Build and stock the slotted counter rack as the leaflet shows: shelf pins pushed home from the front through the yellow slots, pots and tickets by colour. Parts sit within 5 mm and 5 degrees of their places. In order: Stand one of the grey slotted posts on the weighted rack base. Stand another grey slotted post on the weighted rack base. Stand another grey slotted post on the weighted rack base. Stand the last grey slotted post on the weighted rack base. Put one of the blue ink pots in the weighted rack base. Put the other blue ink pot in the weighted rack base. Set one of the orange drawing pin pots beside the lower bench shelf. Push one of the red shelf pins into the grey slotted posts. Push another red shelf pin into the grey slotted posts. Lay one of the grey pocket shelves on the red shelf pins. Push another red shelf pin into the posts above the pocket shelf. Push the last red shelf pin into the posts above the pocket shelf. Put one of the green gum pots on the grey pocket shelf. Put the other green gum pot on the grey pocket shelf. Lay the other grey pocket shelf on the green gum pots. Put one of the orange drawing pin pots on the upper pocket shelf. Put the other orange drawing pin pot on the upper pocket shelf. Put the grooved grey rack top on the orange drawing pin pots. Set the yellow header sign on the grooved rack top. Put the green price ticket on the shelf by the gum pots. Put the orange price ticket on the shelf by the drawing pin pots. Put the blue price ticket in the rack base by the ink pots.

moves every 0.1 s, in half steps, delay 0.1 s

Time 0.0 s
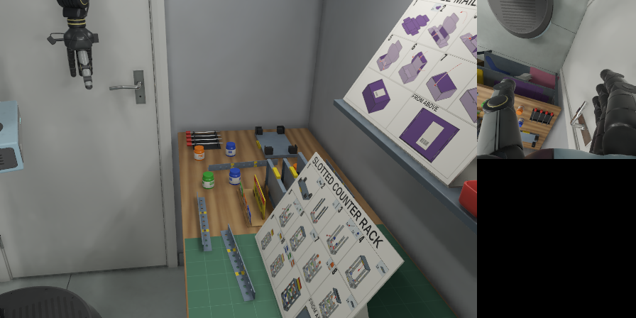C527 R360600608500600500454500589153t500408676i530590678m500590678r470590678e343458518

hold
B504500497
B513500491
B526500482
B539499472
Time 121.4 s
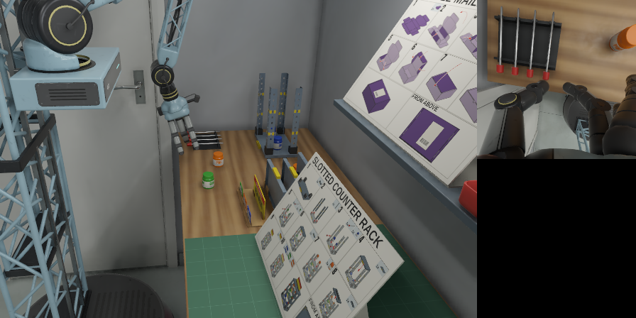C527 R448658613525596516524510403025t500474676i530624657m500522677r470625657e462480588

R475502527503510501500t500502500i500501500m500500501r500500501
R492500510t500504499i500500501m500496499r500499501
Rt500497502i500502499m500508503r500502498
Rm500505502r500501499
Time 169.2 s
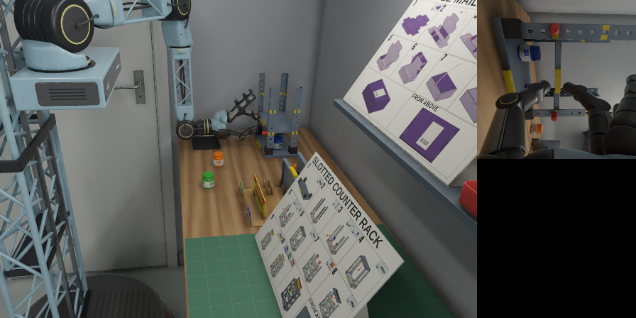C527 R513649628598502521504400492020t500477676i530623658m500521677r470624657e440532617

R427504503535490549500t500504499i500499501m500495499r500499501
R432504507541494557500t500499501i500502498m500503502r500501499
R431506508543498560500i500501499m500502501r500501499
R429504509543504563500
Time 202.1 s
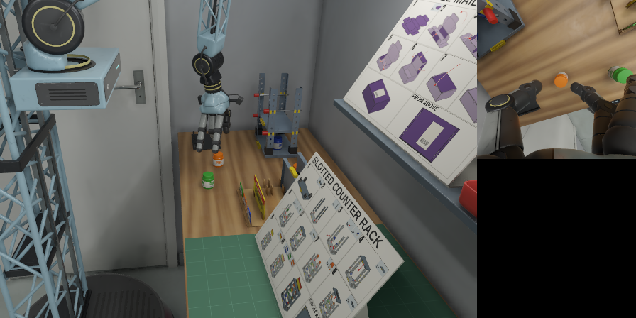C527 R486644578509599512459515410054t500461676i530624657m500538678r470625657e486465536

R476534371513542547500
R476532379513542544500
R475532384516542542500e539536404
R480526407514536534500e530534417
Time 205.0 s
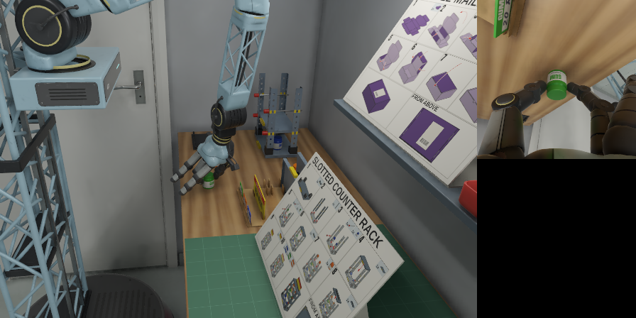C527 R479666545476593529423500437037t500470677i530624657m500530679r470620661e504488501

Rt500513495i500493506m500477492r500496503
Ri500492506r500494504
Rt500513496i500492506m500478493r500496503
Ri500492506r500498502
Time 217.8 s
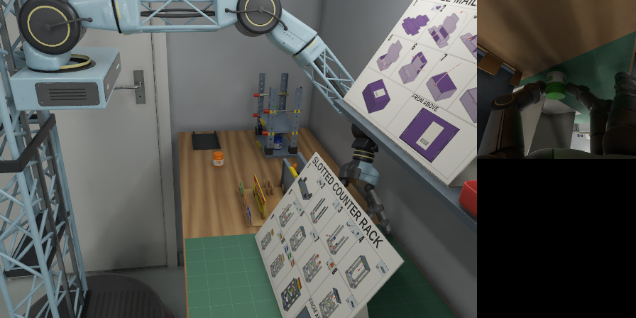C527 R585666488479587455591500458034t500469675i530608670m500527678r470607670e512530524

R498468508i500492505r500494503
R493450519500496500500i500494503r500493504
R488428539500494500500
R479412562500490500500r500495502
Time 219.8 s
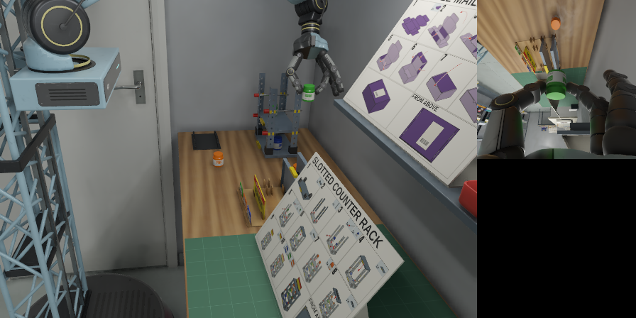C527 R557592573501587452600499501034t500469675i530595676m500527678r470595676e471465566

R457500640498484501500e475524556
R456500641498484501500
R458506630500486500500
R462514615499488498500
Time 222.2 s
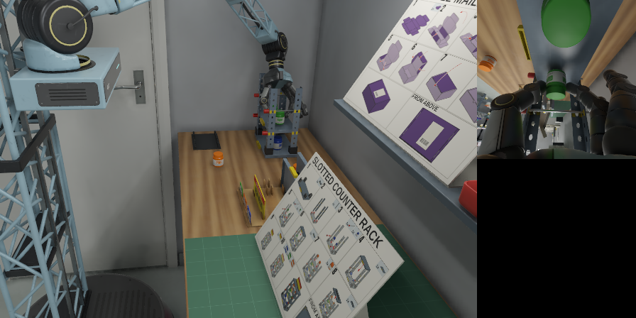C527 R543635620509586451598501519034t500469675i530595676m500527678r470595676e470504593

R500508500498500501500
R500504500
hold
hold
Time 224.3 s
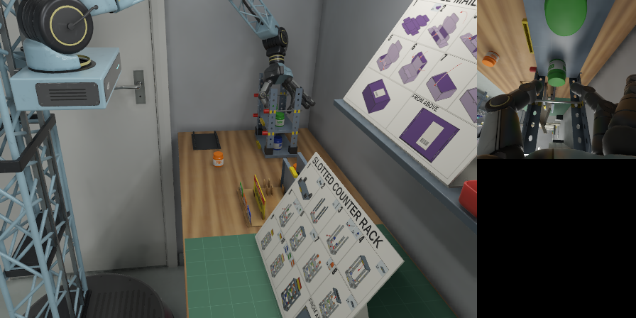C527 R543627620509586450598501519054t500461676i530624657m500537678r470623658e468498592

R500372493500500500500
R500374478502500499500t500502500m500498500r500502498
R499396452505500497500t500505500m500495500
R501426422510500493500t500508500m500491500
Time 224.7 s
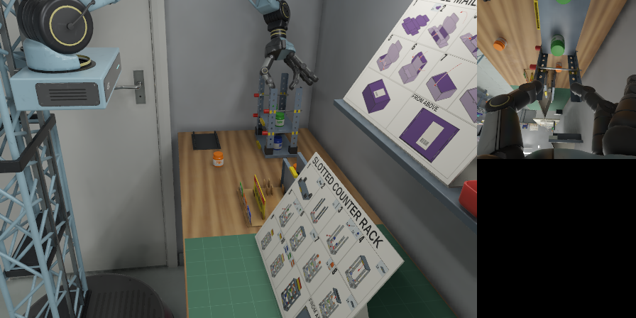C527 R543599618510587451598500520052t500461676i530625657m500537678r470623659e463475583

R502460390516498492500t500511500m500490500
R503482370518496490500t500504500i500499501m500494499r500502498
R501496362519496489500t500500501i500500501m500499500
R502502364519498489500t500501500m500498500
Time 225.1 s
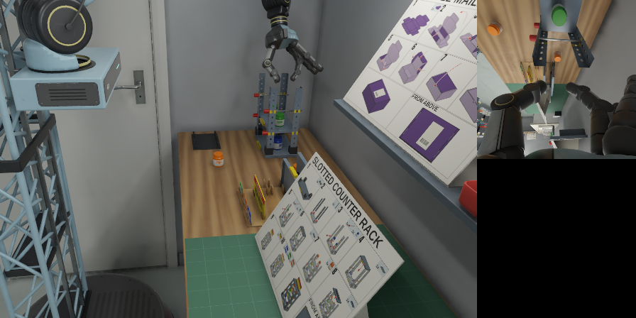C527 R543592595517591461597491522034t500470676i530625657m500527677r470622660e458454567

R502514364521498488500m500499500r500503497
R501530366523496487500t500511497i500498502m500485496r500501499
R501552369523496487500t500501500i500501499m500500501r500503497
R501570374523496487500t500501500m500499500
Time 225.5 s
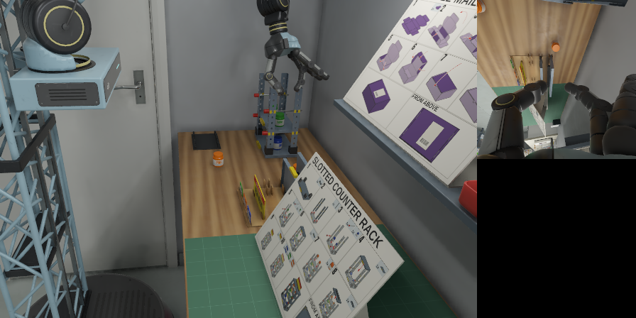C527 R544596568526593476595479522023t500474675i530623659m500520676r470620661e457444553

R503586380523496487500t500499501i500502498m500505502r500505496
R502592382524496489500
R501590388522498490500i500503497
R501586391522498490500
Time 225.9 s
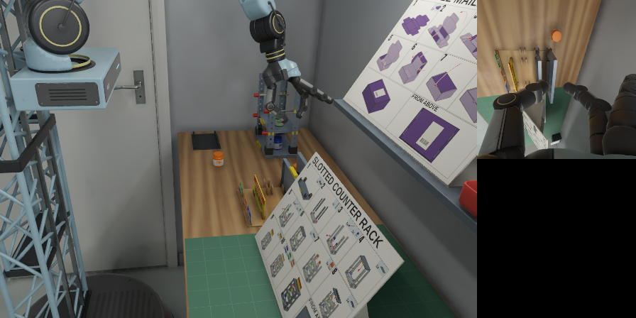C527 R545613544534594492593468520028t500473676i530622659m500524678r470624658e467448544

R502582400519496489500e573550455
R500574408519496489500e572554453
R502556431514498493500e557546459
R501536456509500496500e538532467
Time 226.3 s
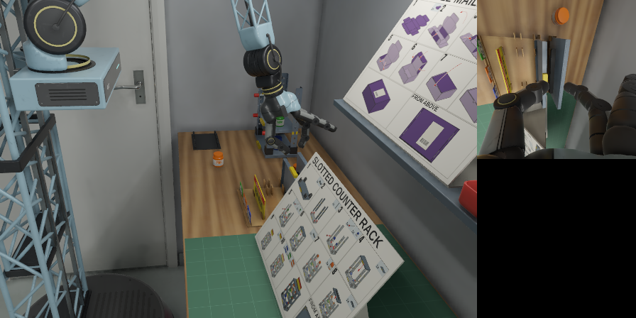C527 R545629525540591505590459517028t500473676i530622659m500524678r470625657e481458535

R501518480e519516482
R501506494502500499500
hold
hold
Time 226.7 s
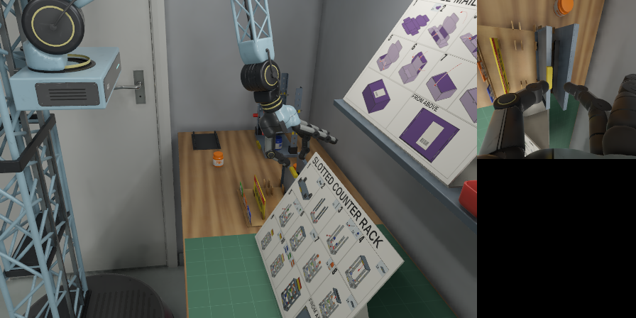C527 R546632521542591507589458516028t500473676i530622659m500524678r470625657e483460533

R500506500
R502514499
R502530499
R503540498
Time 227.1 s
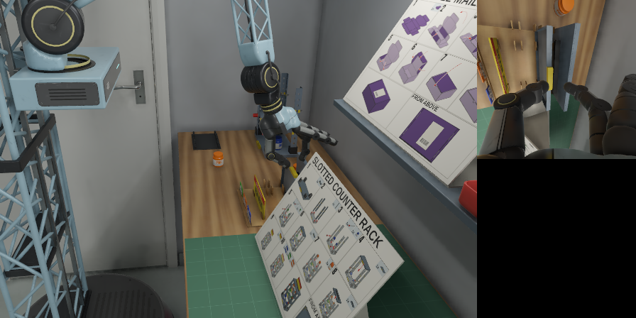C527 R546635521542591507589458516028t500473676i530622659m500524678r470625657e485463534

R502550499
R502554499t500501500i500502498m500498500
R503554501t500504500m500495500
R503548501m500495500
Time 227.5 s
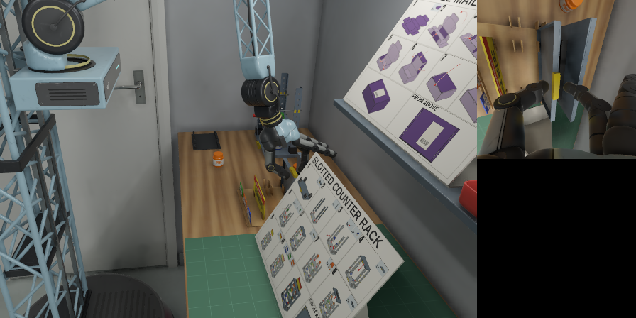C527 R546646521541591507589458516025t500474676i530622660m500522678r470625657e491472537

R503536501t500504500i500503497m500495500
R503526501t500504500
R503514501t500502500m500496499r500499501
R502508499t500507498i500501499m500488496r500496503
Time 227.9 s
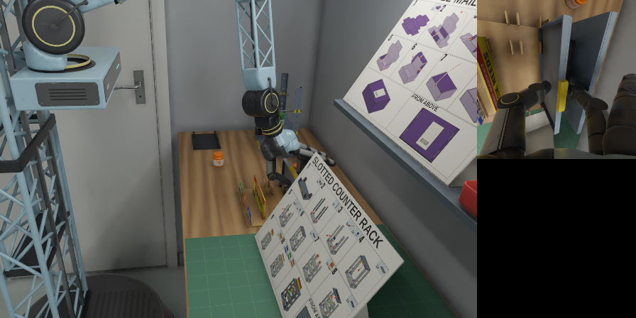C527 R547652521541591507589458516015t500479676i530621660m500517678r470625657e494478539

Rt500502500i500504496m500499500r500499500
R500500500t500503499i500503497m500496499r500499500
Rt500499501i500505496m500503502r500503498
Rt500503501m500498501
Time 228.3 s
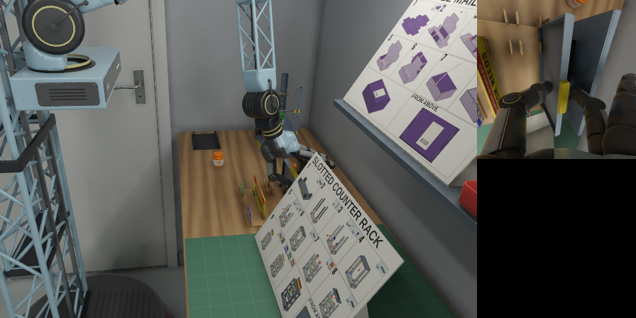C527 R547652521542591507589458516008t500482675i530620661m500513677r470624657e494479539

R500500500501500502500m500498501
Rt500504500m500496500
Rt500505500m500495500
Rt500505500
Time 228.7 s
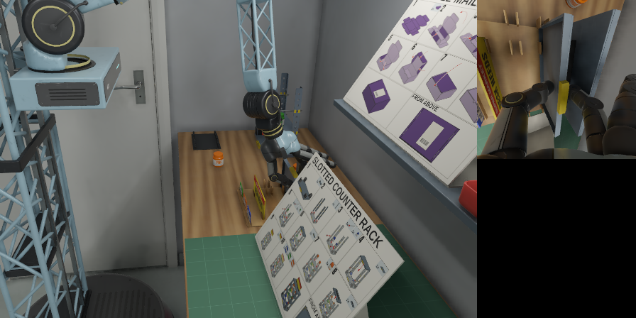C527 R547653521541591508590458515002t500485676i530623659m500510678r470625657e494478538

Rt500507497i500500499m500489495r500498501
Rt500515492i500497503m500476486r500495504
Rt500521488i500494505m500466479r500492507
Ri500493506m500468481r500493506
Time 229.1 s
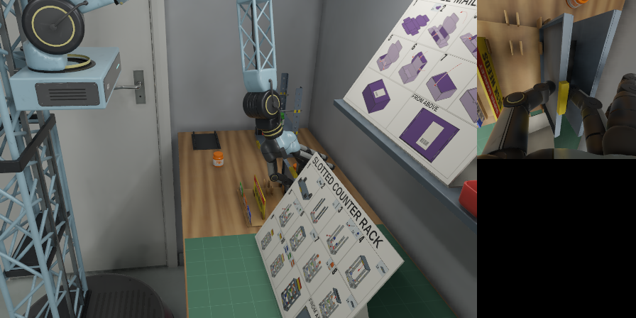C527 R547653521541591508590459516000t500487675i530619662m500508677r470616664e494478538

Rt500521489i500492506m500468481r500494504
Ri500493505r500495504
Ri500496503r500495503
Rr500494504
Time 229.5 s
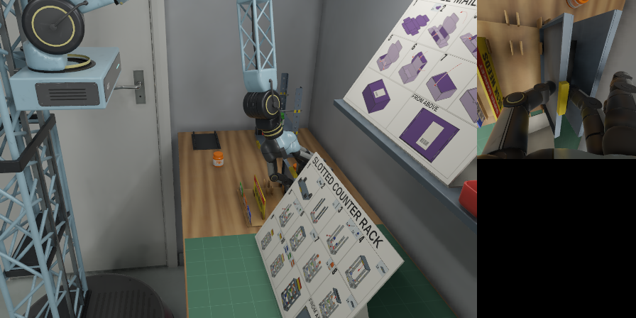C527 R547653521541591508590459516000t500487675i530608671m500508677r470610669e494478537

hold
R500496500i500500499r500495503
Ri500499500r500498501
hold
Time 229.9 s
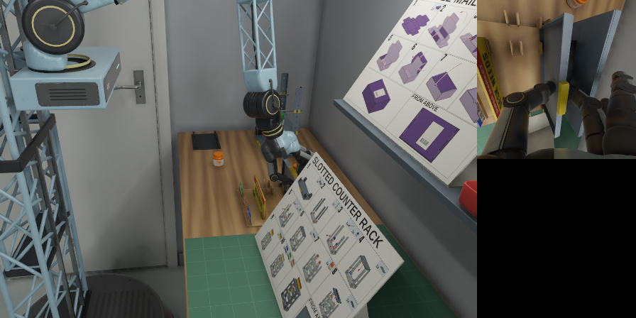C527 R547652521541591508590459516000t500487675i530607670m500508677r470603673e494478537

Ri500494503r500498501
Ri500493504
Ri500493504
R502496499i500494503r500498501
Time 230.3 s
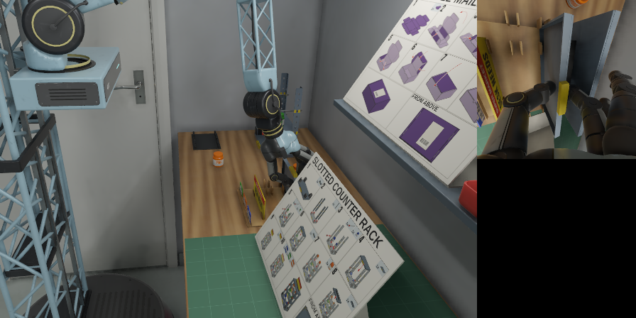C527 R547652521541591508590459516000t500487675i530601674m500508677r470602673e494478537

R502492499
R500484500
R500474500501500502500i500497501r500498501
R500466500499500506500
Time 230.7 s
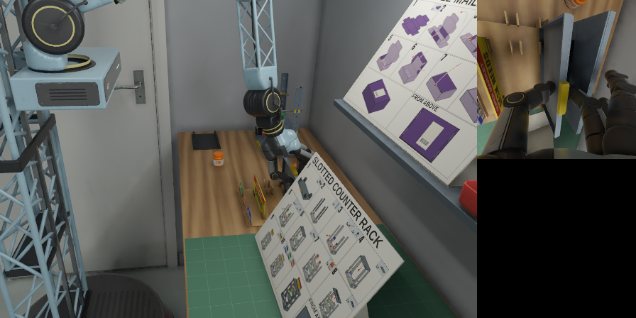C527 R547651521540591508590459516000t500487675i530597675m500508677r470601674e494477537

R502462499498500511500e485454452
R501458502497500517500e485450428
R502454503498500518500e487450402
R500452507501500516500e487454388
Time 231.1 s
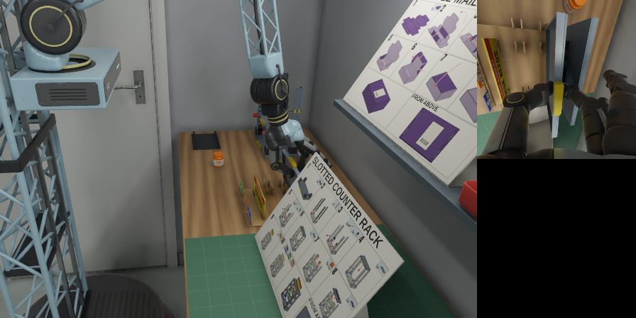C527 R547642522531595506593468516000t500487675i530595676m500507676r470599675e490466523

R498454511502500513500e489464380
R497454514503502512500e487472381
R497450521507504510500e481474394
R489434544515508504500
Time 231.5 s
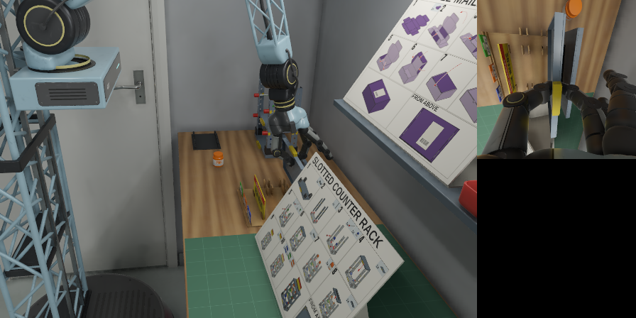C527 R547633525523597507596476514000t500487675i530595676m500507676r470599675e487459503

R482416566525512495500
R476410582533518488500
R476416586538520481500
R481422593538520474500
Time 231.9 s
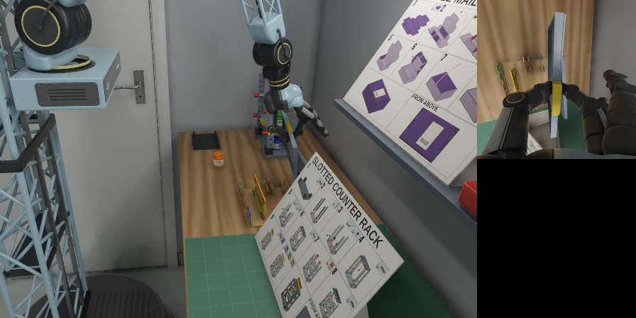C527 R543618538530593521595469501000t500487675i530595676m500507676r470599675e479450499

R480426596537520470500
R482430599532514466500e461468567
R486436594525510462500e477482547
R490442589518508459500e487496545
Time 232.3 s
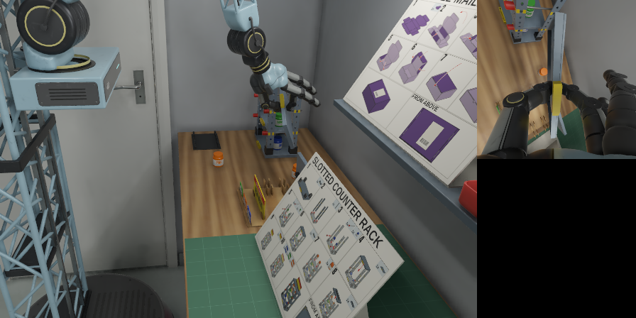C527 R540603558552577537585452480000t500487675i530595676m500507676r470599675e469441511

R490448589512506458500e495506561
R490452592510504457500e498514579
R491456600504504452500e513528583
R490462606497506449500e531546574
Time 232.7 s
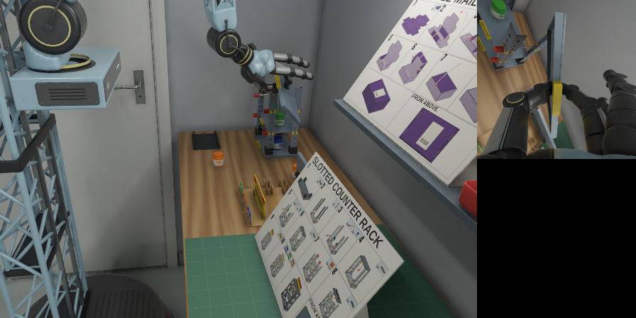C527 R539590578576552539564428472000t500487675i530595676m500507676r470599675e468442527

R489464616489508447500e546562568
R487470627477510448500e555580571
R485480635469510454500e549586583
R487490637468510466500e522572601
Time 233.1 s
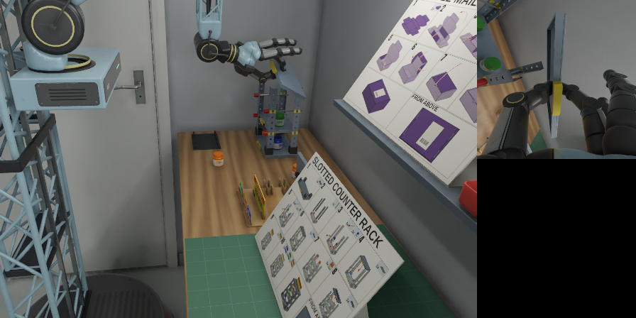C527 R537584599590530530537410479000t500487675i530595676m500507676r470599675e474452537

R488498629473508482500e495550603
R487500613483506492500e483532582
R490502589491504501500
R495500564498502504500
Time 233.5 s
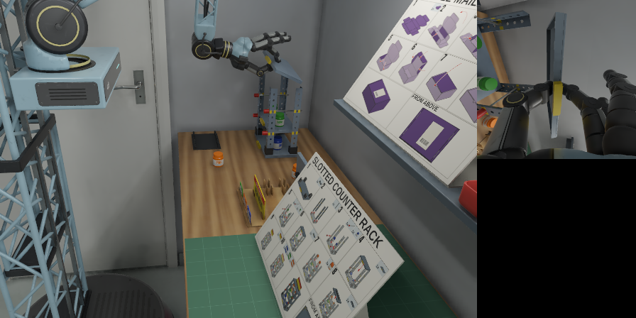C527 R534584625595525519527404494000t500487675i530595676m500507676r470599675e475464558

R496498541501500504500
R498500518
hold
hold
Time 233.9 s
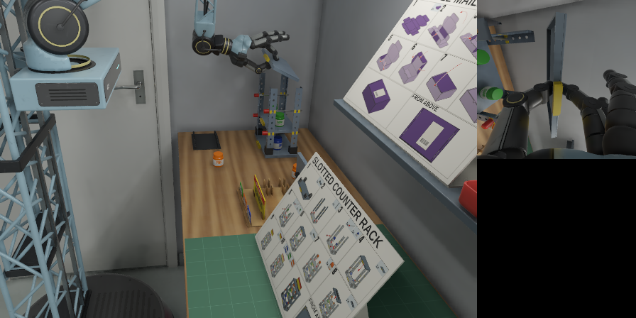C527 R534584631594527519529404494000t500487675i530595676m500507676r470599675e474464560

hold
R501500502m500470483r500499500
R503504501
R507510500501500497500
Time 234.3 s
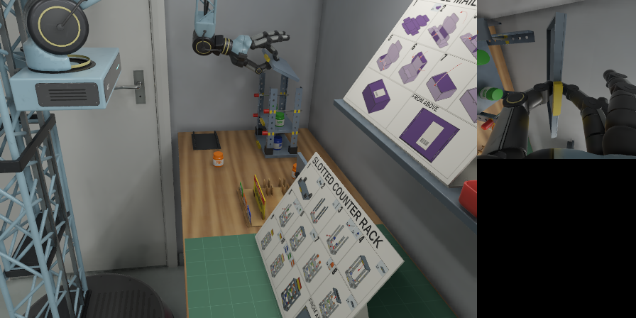C527 R534585631594527519529404494000t500487675i530595676m500507676r470598675e474465560

R510516500r500497501
R508520502502502499500
R504522499502502499500
R502522496
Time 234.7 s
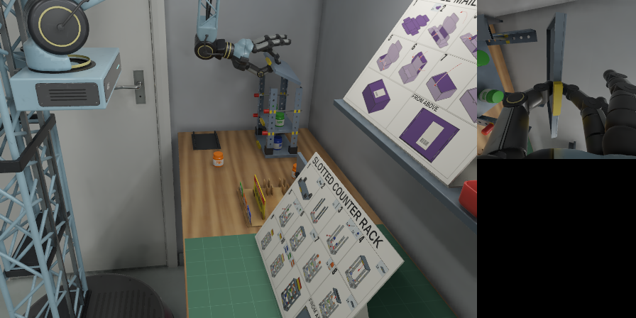C527 R536589631595526519527404493000t500487675i530595676m500507676r470595676e476469562

R503524493
R503524493
R501522494
R499520498
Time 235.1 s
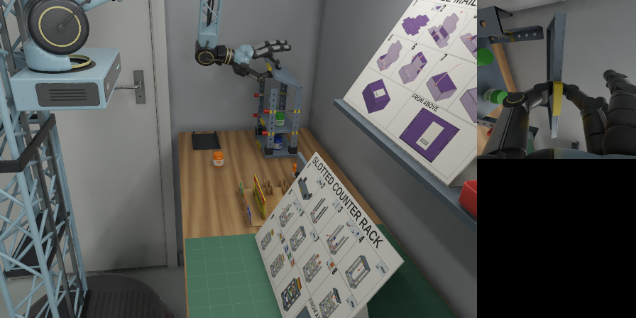C527 R537594630595525519527404493000t500487675i530595676m500507676r470595676e478473563

R498522501
R498520508
R498518511
R497518509
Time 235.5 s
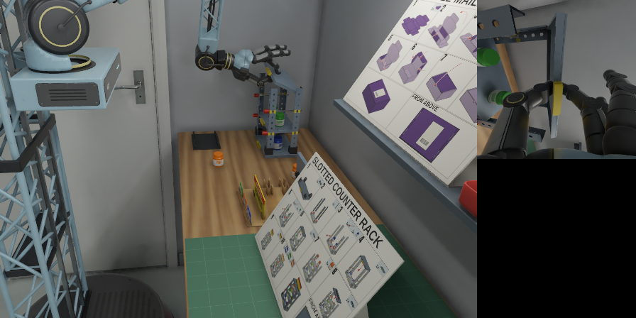C527 R536598631595525519527404493000t500487675i530595676m500507676r470595676e479477566

R498522504
R499520498
R501520494
R500522493
